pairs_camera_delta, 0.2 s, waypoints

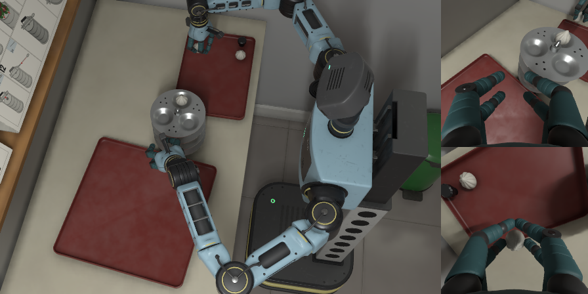R -63 -349 1860, 5 47 88, -52 77 -38, 0, tips 19 -6 131, 19 7 131, -19 23 131, -19 -21 131. L -175 6 1593, -35 -31 89, 89 -39 21, 28, tips 19 22 131, 19 -22 131, -19 -23 131, -19 23 131. Base. Camera 2390, 3 -44 -90

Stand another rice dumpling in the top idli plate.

R: position x=-6 y=+53 z=-75 rotation rx=-0.4 ry=-2.2 rz=-5.1 thumb thumb_x=+0 thumb_y=+2 thumb_z=-1 index index_x=+0 index_y=-3 index_z=-2 middle middle_x=+0 middle_y=-4 middle_z=-1 ring ring_x=+0 ring_y=+4 ring_z=-1 | L: position x=-1 y=+1 z=+0 grip=-1 thumb thumb_x=+0 thumb_y=+0 thumb_z=+0 index index_x=+0 index_y=+0 index_z=+0 middle middle_x=+0 middle_y=+0 middle_z=+0 ring ring_x=+0 ring_y=+1 ring_z=+0 | base forward=+1 left=+0 turn_left=+0.0
